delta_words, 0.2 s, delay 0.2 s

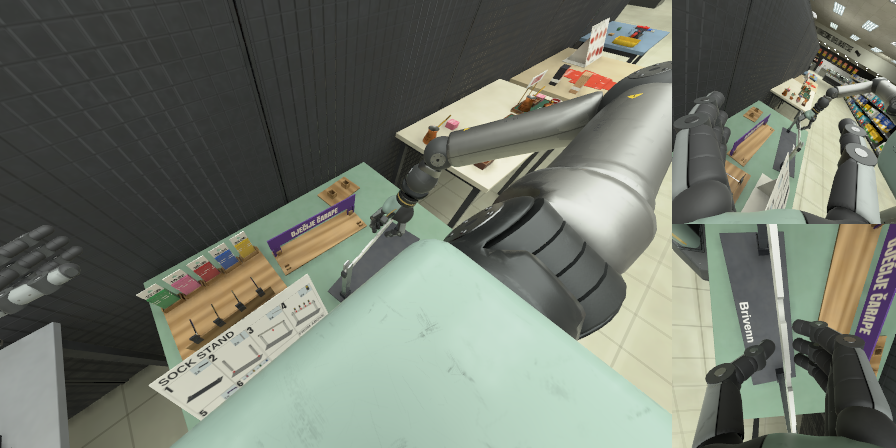R 160 627 422, -26 96 -3, -73 -18 66, 20, tips 0 -20 144, 23 18 146, 0 18 146, -23 19 147. L -376 274 138, 55 7 83, 79 -38 -49, 126, tips 0 76 145, 23 -74 147, 0 -74 147, -23 -74 147. Base. Head -39 55. Camera 871, 0 82 58, 100 0 0

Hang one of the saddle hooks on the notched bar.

R right 2 up 10 away 2 open 1t500500501i500501500m500501500r500500500 L right 0 B500500500 E501500
